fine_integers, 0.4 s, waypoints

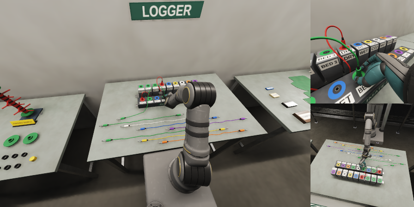R 597 -23 916, 58 40 -71, 57 -82 0, 14, tips 13 21 104, 13 58 105, 5 37 59. Base. Camera 16 147 1546, 63 -10 -77, -16 -99 0
59692,-2252,91606,-25895,-8041,-10725,1367,1300,2121,10398,1279,5811,10500,536,3685,5875,0,0,0

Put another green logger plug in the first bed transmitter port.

55271,-4586,97606,-25906,-8067,-10665,1387,1363,2151,10398,1313,5832,10548,538,3676,6169,-7,-8,-1
